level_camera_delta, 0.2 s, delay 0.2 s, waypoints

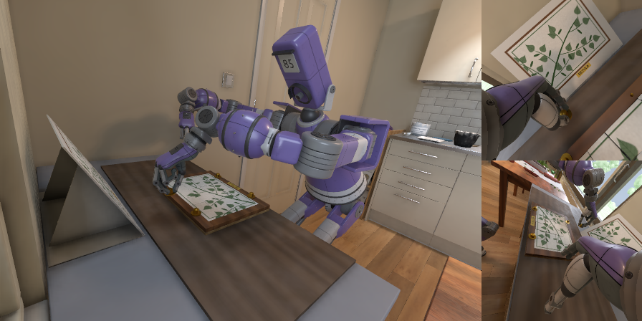R -201 253 975, 0 100 0, 20 0 -98, 96, tips 15 -11 123, 24 105 124, 6 105 125, -10 40 66. L -169 289 592, 0 100 1, 89 -1 46, 8, tips 15 -34 124, 24 -58 126, 6 -56 124, -10 -43 56. Base. Camera 383, 3 30 95, 99 -11 0

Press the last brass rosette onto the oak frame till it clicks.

R500500500499499501500t500500500i500501499m500500500r500500499 L461505599499499500492t503481493i497515494m500506497r500500500 B500500500
